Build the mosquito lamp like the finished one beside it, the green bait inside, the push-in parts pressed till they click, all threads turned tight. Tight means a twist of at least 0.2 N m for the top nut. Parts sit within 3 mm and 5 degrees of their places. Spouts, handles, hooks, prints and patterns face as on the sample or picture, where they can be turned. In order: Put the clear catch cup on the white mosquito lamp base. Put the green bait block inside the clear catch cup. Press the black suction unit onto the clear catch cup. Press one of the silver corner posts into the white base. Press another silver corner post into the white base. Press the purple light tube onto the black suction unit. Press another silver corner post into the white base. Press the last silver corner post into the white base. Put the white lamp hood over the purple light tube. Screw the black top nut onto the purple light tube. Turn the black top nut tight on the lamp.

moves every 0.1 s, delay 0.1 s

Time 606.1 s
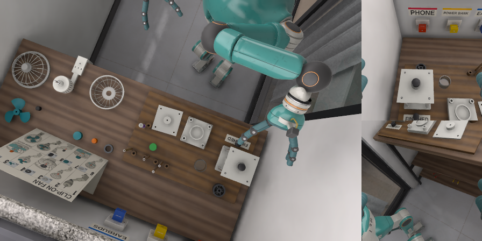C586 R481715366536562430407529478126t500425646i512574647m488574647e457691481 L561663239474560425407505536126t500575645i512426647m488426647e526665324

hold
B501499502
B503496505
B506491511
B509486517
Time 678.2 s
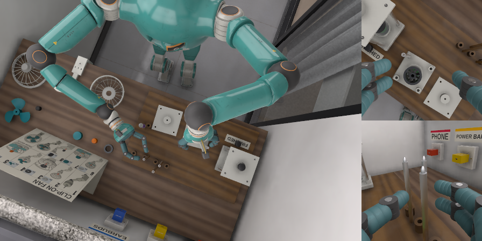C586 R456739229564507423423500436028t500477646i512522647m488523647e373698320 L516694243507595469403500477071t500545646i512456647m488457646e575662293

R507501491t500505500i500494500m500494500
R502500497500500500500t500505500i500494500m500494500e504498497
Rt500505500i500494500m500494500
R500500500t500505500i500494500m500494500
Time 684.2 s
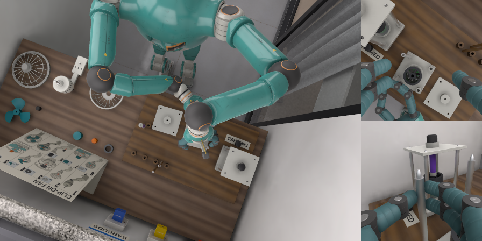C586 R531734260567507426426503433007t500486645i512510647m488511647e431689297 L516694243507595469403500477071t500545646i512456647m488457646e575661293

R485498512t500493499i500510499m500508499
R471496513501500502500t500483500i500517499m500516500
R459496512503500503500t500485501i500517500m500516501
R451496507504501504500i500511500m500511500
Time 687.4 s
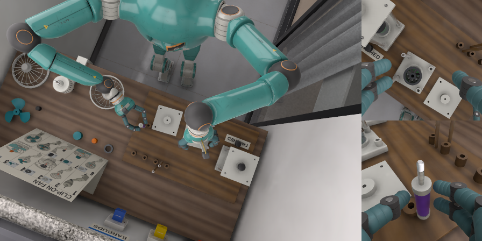C586 R453754262556550433423500436026t500478645i512521647m488521647e371677328 L516694243507595468403500477071t500545646i512456647m488457646e575661293

Rt500504500i500495500m500495500
Rt500504500i500495500m500495500
Rt500504500i500495500m500495500
Rt500504500i500495500m500495500
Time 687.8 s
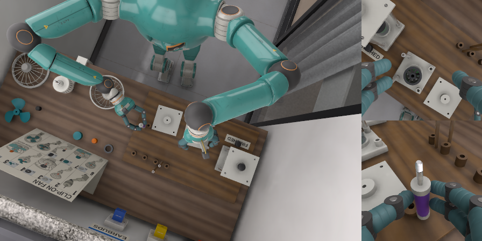C586 R453754262556550433423500436015t500483645i512515647m488515647e371677328 L516694243507595468403500477071t500545646i512456647m488457646e575661293

Rt500499500i500498500m500499500
Rt500513495i500491496m500490496
Rt500525487i500481491m500480491
Rt500534479i500475486m500473486
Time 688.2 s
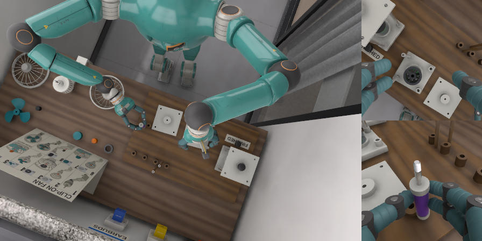C586 R453754262556550433423500436012t500484645i512513646m488514647e371677328 L516694243507595469403500477071t500545646i512456647m488457646e575661293

R500499500t500532480
R502491500i500475487m500473486
R506482499500499500500m500472486
R518477497500498500500t500531482
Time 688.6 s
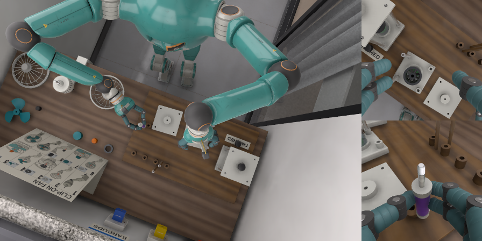C586 R454750262556550434424500436010t500486644i512512646m488514647e372674329 L516694243507595469403500477071t500545646i512456647m488457646e575661293

R532477495501498500500
R542478493501497500500
R546479492500497500500
R547479492499497500500
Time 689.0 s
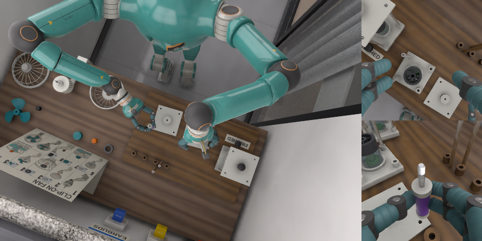C586 R471741259559550436426501432010t500486644i512512646m488514647e385664322 L516694243507595469403500477071t500545646i512456647m488457646e575661293

R547480493500497500500
R547481493500497500500
R548483492500497500500
R549485492500496500500
